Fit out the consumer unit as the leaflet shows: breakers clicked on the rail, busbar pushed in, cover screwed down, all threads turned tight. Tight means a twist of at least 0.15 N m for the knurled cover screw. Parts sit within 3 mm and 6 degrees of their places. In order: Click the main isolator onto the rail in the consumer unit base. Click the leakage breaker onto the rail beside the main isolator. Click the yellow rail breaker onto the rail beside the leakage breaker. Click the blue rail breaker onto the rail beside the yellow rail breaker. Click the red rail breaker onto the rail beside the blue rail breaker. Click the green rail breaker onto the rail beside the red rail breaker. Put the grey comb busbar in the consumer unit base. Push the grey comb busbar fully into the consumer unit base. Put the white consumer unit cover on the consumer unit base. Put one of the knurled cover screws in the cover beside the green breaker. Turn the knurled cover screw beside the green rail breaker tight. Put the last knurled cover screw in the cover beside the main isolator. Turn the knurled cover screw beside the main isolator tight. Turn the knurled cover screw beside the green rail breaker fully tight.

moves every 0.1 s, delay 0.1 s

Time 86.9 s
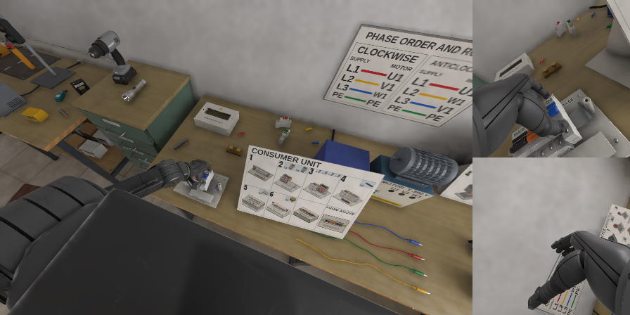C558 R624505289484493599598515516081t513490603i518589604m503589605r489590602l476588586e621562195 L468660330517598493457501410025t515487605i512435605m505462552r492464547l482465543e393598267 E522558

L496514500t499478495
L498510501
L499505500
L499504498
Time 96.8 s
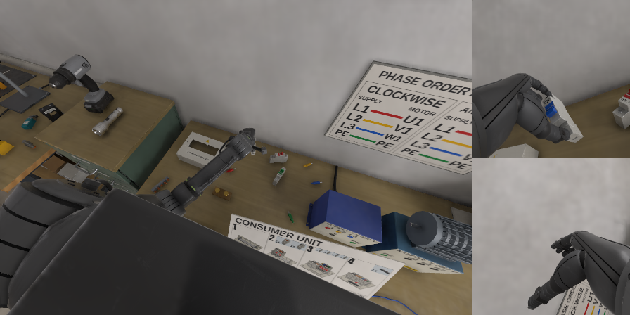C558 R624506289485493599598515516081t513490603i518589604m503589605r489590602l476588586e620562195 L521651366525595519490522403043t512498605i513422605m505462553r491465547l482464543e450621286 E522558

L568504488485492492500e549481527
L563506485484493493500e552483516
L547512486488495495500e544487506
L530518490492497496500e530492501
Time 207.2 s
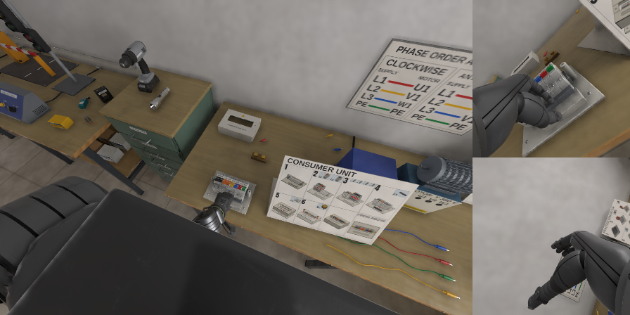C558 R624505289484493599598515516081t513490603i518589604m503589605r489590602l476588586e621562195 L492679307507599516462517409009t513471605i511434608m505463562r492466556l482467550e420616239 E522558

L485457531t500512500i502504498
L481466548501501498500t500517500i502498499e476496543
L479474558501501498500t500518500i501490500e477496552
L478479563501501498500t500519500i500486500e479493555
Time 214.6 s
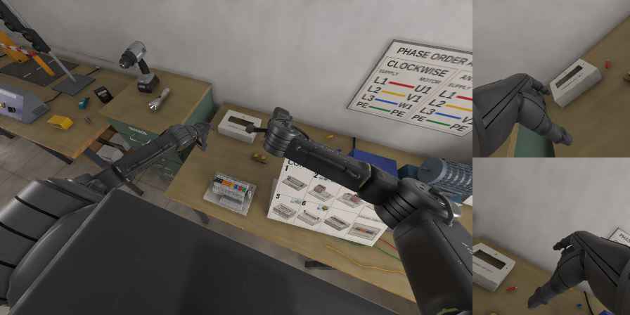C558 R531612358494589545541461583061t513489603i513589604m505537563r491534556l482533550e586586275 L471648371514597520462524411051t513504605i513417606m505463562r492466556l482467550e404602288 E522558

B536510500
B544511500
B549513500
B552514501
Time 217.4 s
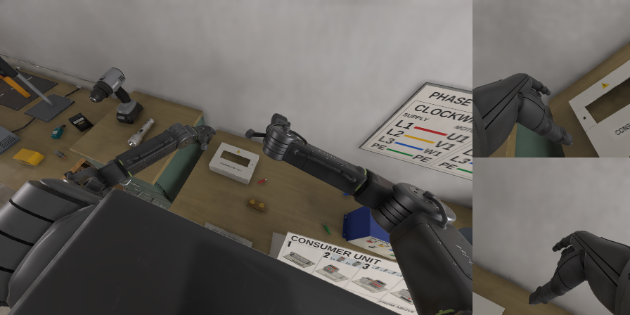C558 R530621356491592539541468585055t513494604i513585605m505537563r491534556l482533550e586588273 L471658371518598505461512409051t513504605i513417606m505463562r492466556l482467550e405600291 E522558

R495571487487498507500t500502500e490520490 L498540505487501495500
R495572487486498507500e487520491 L499525502
R495572486486498507500e485519492 L500513499498500499500
R496572486486499507500e482519493
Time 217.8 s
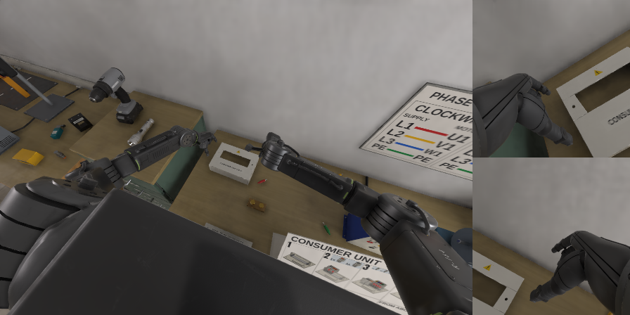C558 R527647351483596523541486590051t513497605i513583606m505537563r491534556l482533550e581596269 L470670372524597490460500408051t513504605i513417606m505463562r492466556l482467550e411600298 E522558

R496569488487499507500e479517495
R497560491491499505500e479515496
R498548493494499503500e481512497
R500530496e487508499
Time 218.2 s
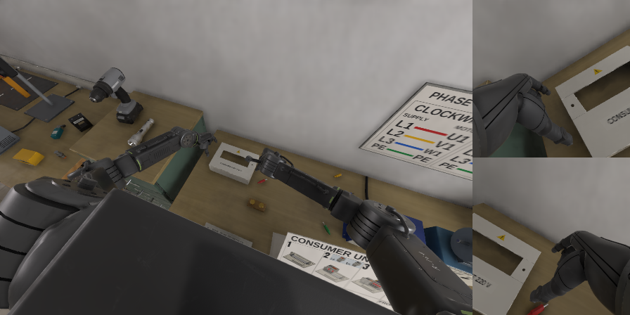C558 R526667348477597511541499591051t513496604i513583606m505537563r491534556l482533550e575601267 L470671373524596490460500408051t513504605i513417606m505463562r492466556l482467550e412601298 E522558

R500515497e493504500
hold
hold
hold
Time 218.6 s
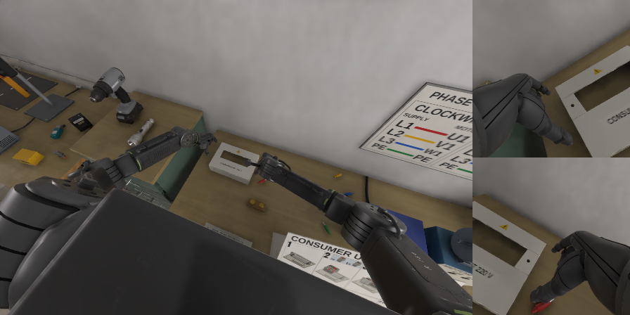C558 R526671348476597510540500592051t513496604i513583606m505537563r491534556l482533550e574602267 L470671373524597490460500408051t513504605i513417606m505463562r492466556l482467550e412601298 E522558

hold
hold
hold
R501498498 L501498498
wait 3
R499508499 L501507498
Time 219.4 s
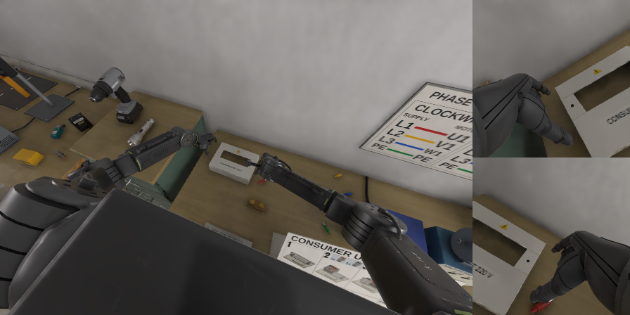C558 R526670348477597510540500592051t513496604i513583606m505537563r491534556l482533550e574602267 L470670372524597490460500408051t513504605i513417606m505463562r492466556l482467550e412601298 E522558

R498517500 L501517498
R497526500 L502526498
R496529500 L502529498
R496526500 L504525497
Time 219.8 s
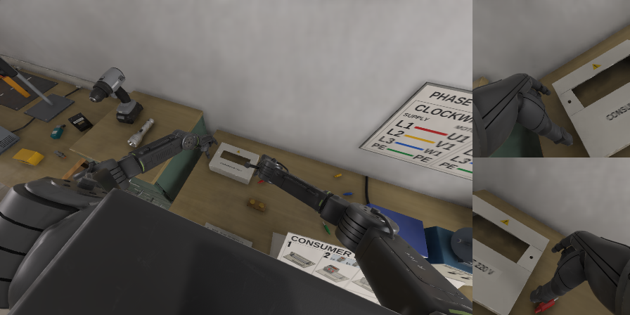C558 R525676348476597510540500592051t513496604i513583606m505537563r491534556l482533550e571603267 L471676372524596489460500408051t513504605i513417606m505463562r492466556l482467550e414602298 E522558

R494519501 L506519496
R494511501 L508511496
R493505502 L508505495
R493501502 L507501496
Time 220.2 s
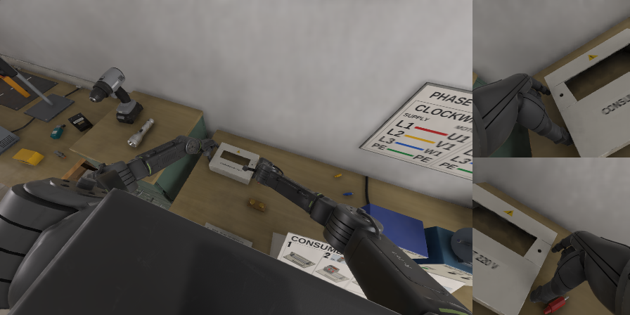C558 R523682349476597510540500592051t513496604i513583606m505537563r491534556l482533550e564605267 L472682371524596490460500408051t513504605i513417606m505463562r492466556l482467550e418605298 E522558

R494500501 L507499496
R495499501 L507499496t501494501i500506501m500500499r500500499l500500499
R495499501 Lt502489502i501511502m500500497r500500497l500500498
Lt503486502i502514502l501500498
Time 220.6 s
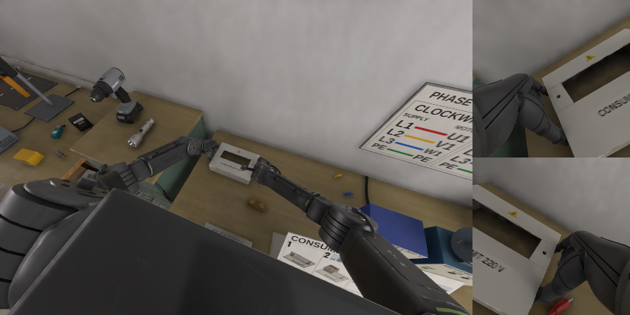C558 R522682350477597510541500591051t510496604i511583605m505537563r491534556l482533550e562605268 L474682371524597490460500408050t509503605i511418606m505463562r492466555l482467549e419606298 E522558

Rt504500501 L505500497m500500497l501499498
Ri503500500 Lm500500497r500500498l501499498
Rt507500501 Li503509501r500500498
Rt506501500i503500500 Li503508501m500500497r500500498l500500498
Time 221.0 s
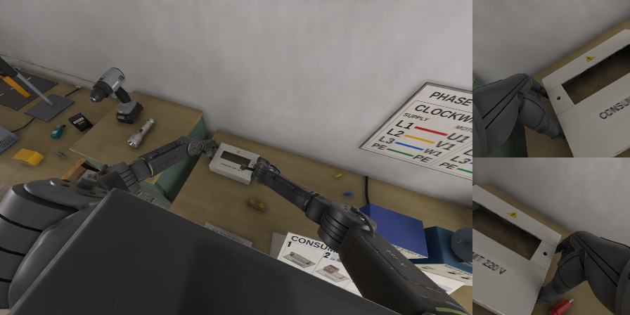C558 R522682350477597510541500591051t508496604i510582605m505537563r491534556l482533550e561605269 L474682371524597490460500408038t509494606i510423606m505463558r492466552l483466547e419606298 E522558

Rt505507501i503494501m500500499r500500499l501500499 Lt504496500i503507501r500500498l500500498
R497498499t504513502i502488502m500500497r500500497l501500498 L504499496t504498500i503505501m500500498r500500498
R497493499t504511502i502490502 L504494496t504499500m500500498r500500498l500500498
R497486499t504506501i502494501m500500497l501500498 L504487496t504501500i503503501m500500498r500499498
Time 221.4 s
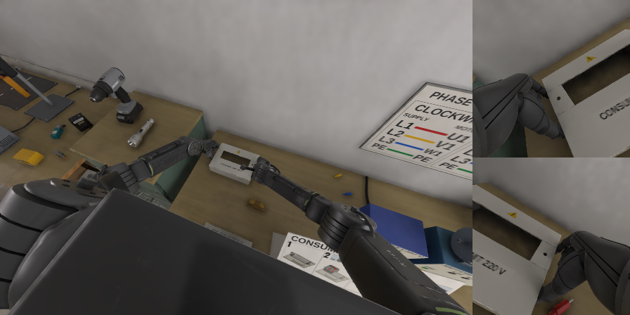C558 R522682350477597510541500591045t508500605i510579606m505537561r491534554l482533549e561605268 L474682371524597490460500408038t509494606i510424606m505463555r492466550l482466545e419606298 E522558

R497475499t505500500i503499500m500500497r500500498l501500498e514492504 L504475497t504503500i503500500m500499499l500499499
R497464499t505498500i503501500r500500498l500500498 L503465497t504504500i503498500m500500501r500498500l500499500
R497456499t505498500i503502500r500501498 L503456497t504505500i503497500m500500502r500499502l500500502
R497451499t505497500r500501500l500501500 L503452497i503497500m500501503
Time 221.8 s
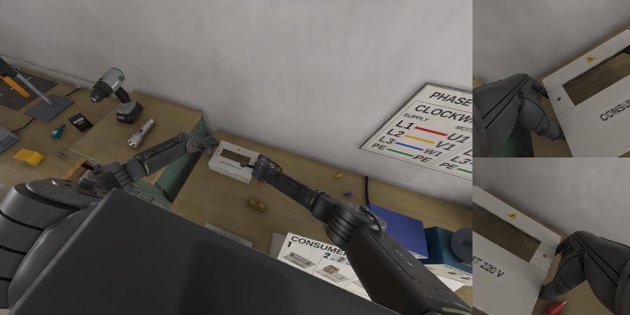C558 R522675350477597510541500591043t508501605i510578606m505537558r492534551l482533547e565604269 L474675371524597490460500408040t508496606i510424606m505463554r492465548l482465544e416604297 E522558

R497448500i503502500m500500501 L503449497t504505500i503497500m500500503r500501503l500501503
R497449499t505496500i503502500m500500502r500500502l500500501e520484508 L503449497t505502500i503500500m500500503
R497452499i503503500l500500501 L503452497t505499500i503503500m500500501r500500501l500500501
R497459499m500500502l500500501 L503459497t505495500i503506501m500500498r499499498l500499498
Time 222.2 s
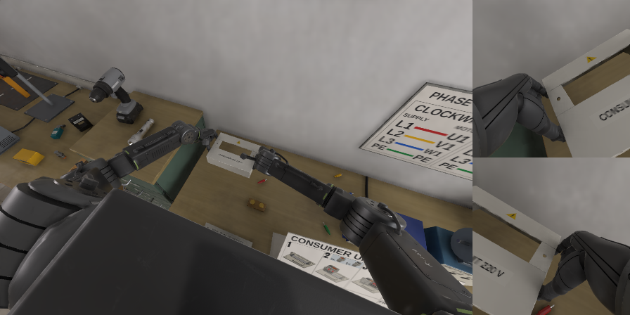C558 R522660350477597510541500591044t508501605i510578605m505537559r492534552l482533547e573600270 L474660371524597490460500408042t508498606i510423606m505463558r492466552l482467547e409599297 E522558

R497471499r500500501l500500501 L503471497t504497500i503503501r500500498
Lt504500500i503501501r500500498
Rm500500501r500500501 Lt504503500i503499500
Rl501500501 Lt504504500i503499500m500500501r500500501l501501501
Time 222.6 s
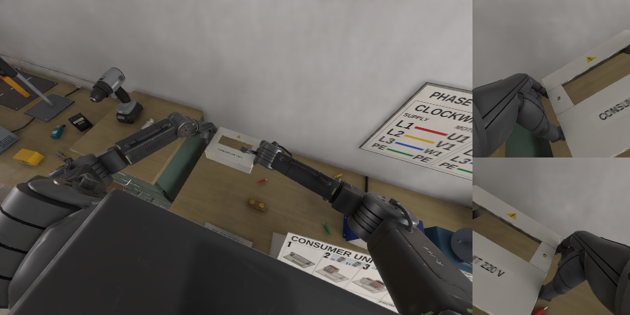C558 R522652350477597510541500591045t508501605i510579605m505537560r492534554l482533548e577597271 L474651371524597490460500408041t508497605i510423606m505463556r492465549l482466545e406596298 E522558

R498497499t505496500 Li503498500m500500502r500500502l501501502
Lt505504500i503497500
Lt505504500m500500503r500500502l500500502 B499500500
Rr500499501 Lt505505500r500501502 B493501500
Li503497500m500500502r500501502l500500502 B481502500
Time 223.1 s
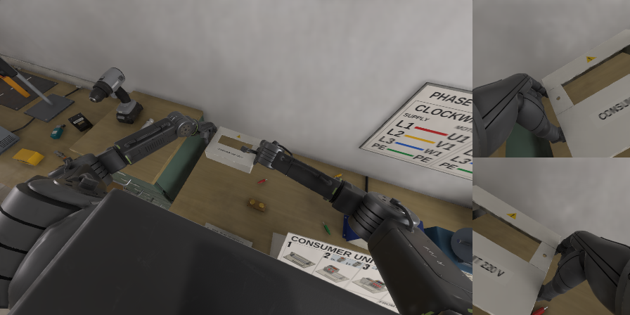C558 R522651350477597510541500591046t508500605i510579605m505537561r492534554l482533549e577596271 L474651371524597490460500408043t508498605i510421606m505463558r492465551l482467547e406596298 E522558

Rm500500501 B467504500
Lm500500501r500500501 B455506500
Lm500500501 B446507500
L502497495t504501500i503500500 B441507499
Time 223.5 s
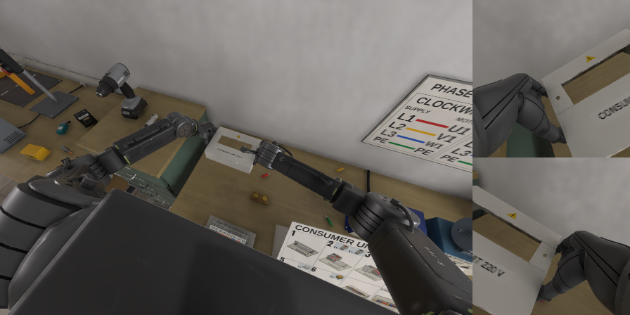C558 R521651348477597510541500591046t508500605i510579605m505537562r492534555l483533549e576596269 L473651369523597490460500408045t508500605i510420606m505463560r492466553l482467549e404595295 E522558

Lt504500500i503501500m500500499r500500499l500500499 B438507499
B439507500
Lt505501500i503500500 B443507500
Lt505502500i503499501 B451506500
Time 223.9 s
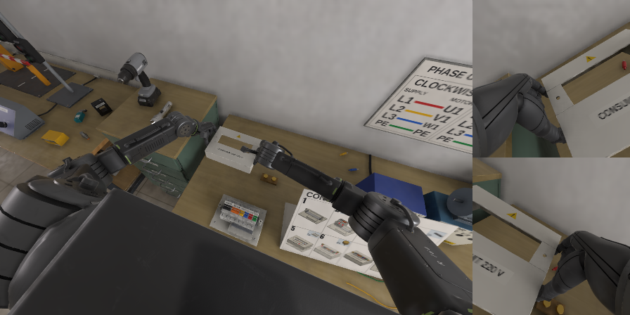C558 R522651350477597510541500591046t508500605i510579605m505537562r492533555l483533549e577597271 L474651371524597490460500408044t508499605i510421605m505463560r492466553l482467548e406596298 E522558

Lt505503500i503498501 B461505500
B474503500
Lm500500501r500500501l500500501 B488502500
Lt504501500i503500500
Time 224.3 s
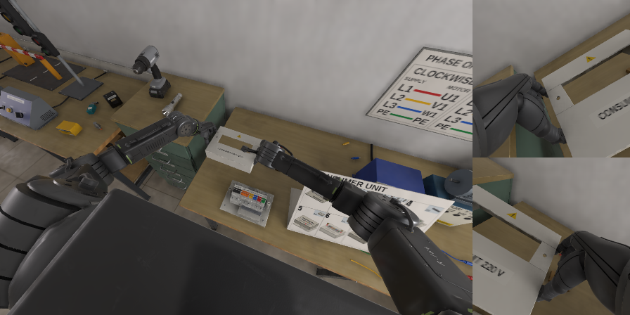C558 R523651351477597511541500591046t508499605i510579605m505537562r492533555l483533549e578597273 L475651372524597490460501408046t508500605i509420606m505463559r492466553l482467548e407596300 E522558

Lt504497501i503504501m500500499r500499500l501500500
Lm500500498r500500498l500500498
Lt504499501i503502501m500500497
Lt504500500i503500500r500500498
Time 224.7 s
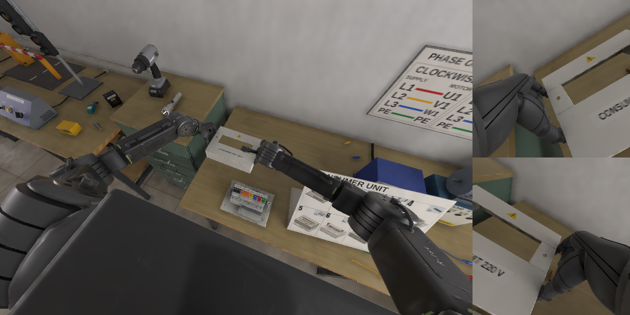C558 R522652350477597510541501591046t508499605i510579605m505537562r492533555l483533549e576596270 L474652370524597490460500408044t508499605i510422606m505463559r492466553l482467548e406596297 E522558

Lt504499500i503502500
Lt504495501i503505501m500500499r500499499l500499499
Lt505498501i503503501m500500498r500499498l500499498
Lt505500501i503501501m500500499
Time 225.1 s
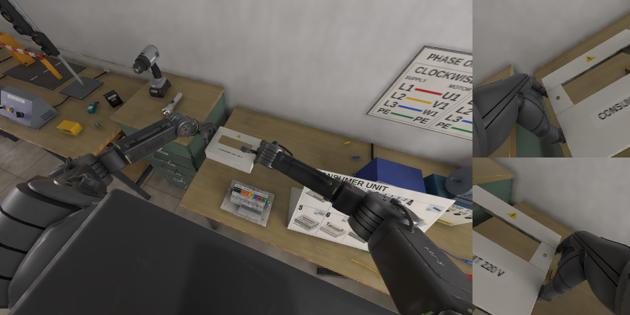C558 R522651350477597510541500591046t508499605i510579605m505537562r492533555l483533549e577597272 L474651371524597490460500408044t508499605i510422606m505463557r492466551l482466546e406596298 E522558

Lt505501500i503500500r499500500l501500500
Lt505502500i503499500m500500502r500500502l501501501
Lt504500500i503501500l501501502
Lt505501500i503500500r500500501
